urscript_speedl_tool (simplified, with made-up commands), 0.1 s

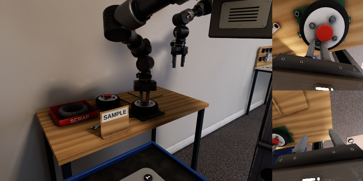R 279 188 1141, 0 100 0, 80 0 60, 70. L 47 341 851, 0 100 0, 99 0 13, 19. Base. Camera 1255, 0 30 95, 100 -1 0

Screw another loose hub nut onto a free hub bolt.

right: speedl(in_tool([0.000, 0.000, 0.000, 0.00, 0.00, 0.00]), a=5)
right: rq_move(92)
left: speedl(in_tool([-0.002, 0.000, 0.004, 0.02, 0.00, 0.89]), a=5)
left: rq_move(233)
set_base([0.000, 0.000, 0.00])
